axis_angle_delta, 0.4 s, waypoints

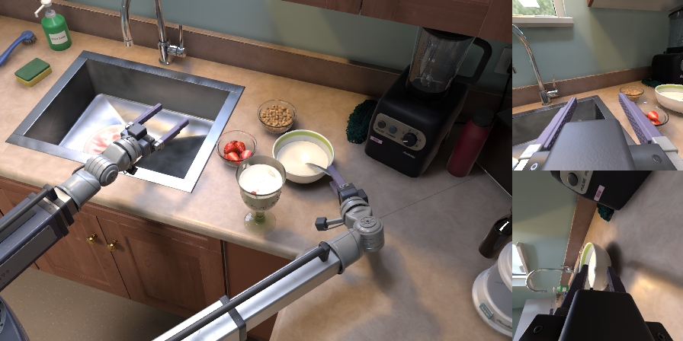R 930 146 991, 24 91 -34, 7 -37 -93, 36. L 626 464 1061, 89 46 -5, 46 -89 0, 80. Camera 387 -485 2013, 29 56 -78, 89 -45 1

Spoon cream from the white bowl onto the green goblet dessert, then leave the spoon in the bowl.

right position: -1.6 -5.4 0.0; rotation: 0.91 0.09 0.40 0.4
left position: 0.0 -0.1 0.1; rotation: 0.48 0.88 0.00 0.1
